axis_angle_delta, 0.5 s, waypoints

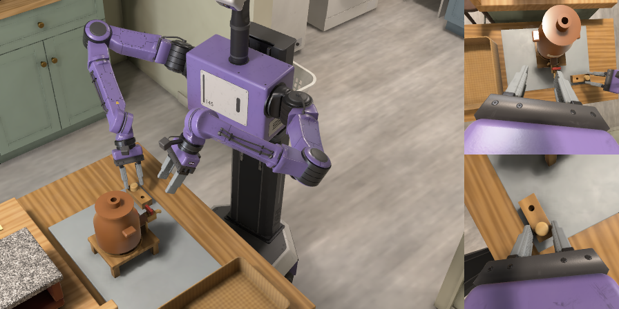R 457 -126 60, 27 42 -87, 85 -53 0, 40. L 560 132 300, 45 -25 -86, -47 -88 0, 53. Base. Camera 1444 995 1498, -60 -44 -66, -60 80 2

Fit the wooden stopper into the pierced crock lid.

right position: 0.1 0.1 -0.2; rotation: 0.33 -0.92 -0.20 0.2; gripper: 0.0
left position: 0.0 0.0 0.0
base: 0.0 0.0 0.0
